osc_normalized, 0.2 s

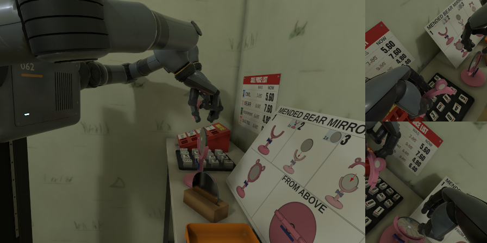R 533 150 215, 8 3 -100, 93 35 9, 22, tips 17 28 124, 25 66 125, 6 66 125, -13 40 67. L 494 349 235, -19 -10 -98, -98 3 18, 5, tips 17 -35 122, 24 -57 124, 6 -57 124, -14 -43 56. Base. Camera 577 -504 309, -16 97 -17, 98 18 7

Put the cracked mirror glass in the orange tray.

[0.028, 0.000, -0.094, 0.000, 0.000, -0.014, 0.64, -0.001, 0.025, -0.001, 0.002, -0.021, -0.004, 0.000, -0.020, 0.000, 0.000, 0.000, 0.000, 0.000, 0.001, 0.006, 0.000, 0.000, 0.000, 1.00, 0.000, 0.000, 0.000, 0.000, 0.000, 0.000, 0.000, 0.000, 0.000, 0.000, 0.000, 0.000, 0.000, 0.000, 0.000]
